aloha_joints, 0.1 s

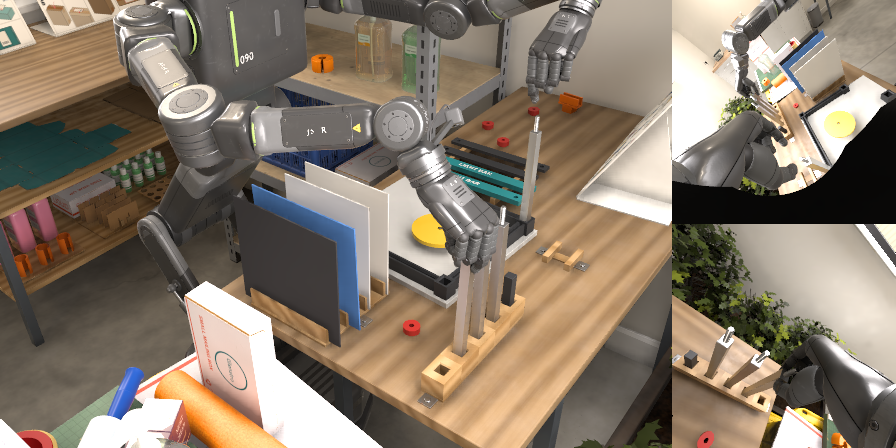R joints 83 28 -75 58 59 -64 33, 693 -213 1015, 0 0 -100, 100 -1 0, 2, tips 15 35 124, 16 59 125, 6 44 69, -10 40 61, -21 40 55. L joints 83 12 -21 37 66 -110 -72, 599 176 1114, -1 -1 -100, 3 100 -1, 18, tips 15 -24 124, 15 -70 126, 6 -44 75, -10 -41 66, -21 -40 59. Torso joints 335. Base. Camera 1095 -928 1629, -56 61 -56, 76 65 -5
[1.451, 0.217, -0.371, 0.649, 1.153, -1.925, -1.260, 0.19, 0.015, -0.024, 0.124, 0.015, -0.070, 0.126, 0.006, -0.044, 0.075, -0.010, -0.041, 0.066, -0.021, -0.040, 0.059, 1.457, 0.480, -1.305, 1.015, 1.027, -1.119, 0.578, 0.02, 0.015, 0.035, 0.124, 0.016, 0.059, 0.125, 0.006, 0.044, 0.069, -0.010, 0.040, 0.061, -0.021, 0.040, 0.055, 0.335, 0.000, 0.000, 0.000]

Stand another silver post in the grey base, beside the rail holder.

[1.451, 0.217, -0.371, 0.649, 1.153, -1.925, -1.260, 0.19, 0.015, -0.024, 0.124, 0.015, -0.070, 0.126, 0.006, -0.043, 0.074, -0.010, -0.041, 0.066, -0.021, -0.040, 0.059, 1.462, 0.480, -1.303, 1.015, 1.029, -1.124, 0.576, 0.00, 0.018, 0.061, 0.113, 0.020, 0.034, 0.114, 0.006, 0.044, 0.067, -0.010, 0.040, 0.059, -0.021, 0.040, 0.054, 0.335, 0.000, 0.000, 0.000]
